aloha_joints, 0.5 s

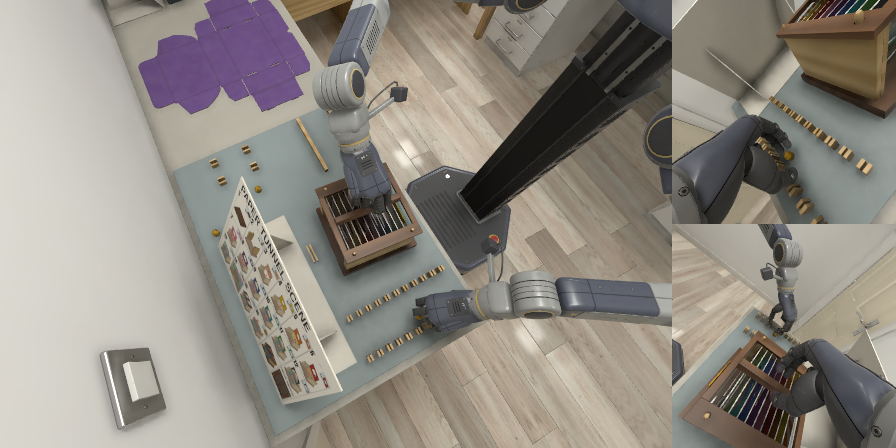R joints 23 92 -88 68 120 -66 -49, 537 -4 208, -2 2 -100, 4 100 2, 28, tips 15 26 125, 24 68 126, 7 68 125, -10 40 66, -21 39 60. L joints 69 74 -101 99 61 -48 19, 508 257 66, -1 1 -100, -94 33 1, 29, tips 15 -25 124, 24 -69 125, 6 -69 125, -10 -40 66, -21 -38 60. Torso joints 570. Base. Camera 726 207 813, -14 -30 -94, -88 47 -1
[1.199, 1.283, -1.756, 1.733, 1.057, -0.831, 0.327, 0.30, 0.015, -0.025, 0.124, 0.024, -0.069, 0.125, 0.006, -0.069, 0.125, -0.010, -0.040, 0.066, -0.021, -0.038, 0.060, 0.409, 1.613, -1.544, 1.184, 2.092, -1.149, -0.850, 0.29, 0.015, 0.026, 0.125, 0.024, 0.068, 0.126, 0.007, 0.068, 0.125, -0.010, 0.040, 0.066, -0.021, 0.039, 0.060, 0.570, 0.000, 0.000, 0.000]

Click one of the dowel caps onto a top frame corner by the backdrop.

[1.149, 1.304, -1.743, 1.628, 1.170, -0.807, 0.225, 0.31, 0.015, -0.025, 0.124, 0.024, -0.069, 0.125, 0.006, -0.069, 0.125, -0.010, -0.040, 0.066, -0.021, -0.039, 0.060, 0.409, 1.613, -1.543, 1.185, 2.092, -1.149, -0.849, 0.30, 0.015, 0.025, 0.125, 0.024, 0.069, 0.126, 0.007, 0.068, 0.125, -0.010, 0.041, 0.066, -0.021, 0.039, 0.059, 0.570, 0.000, 0.000, 0.000]
